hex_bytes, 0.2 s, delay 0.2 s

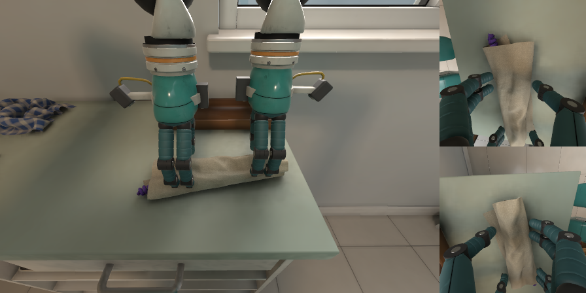R 69 211 211, 0 99 -15, -1 -15 -99, 55, tips 0 -37 145, 12 35 147, -12 35 147. L -58 213 196, -1 99 -13, 1 13 99, 66, tips 0 42 145, 12 -41 146, -12 -41 147. Base. Head 0 42. Camera 1049, 0 67 74, 100 0 0

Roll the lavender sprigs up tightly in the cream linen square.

8018098328B27FE80082B80080080080080E80080080D8008007FE8357648027FC62A800800800800800800800800800800800800800800
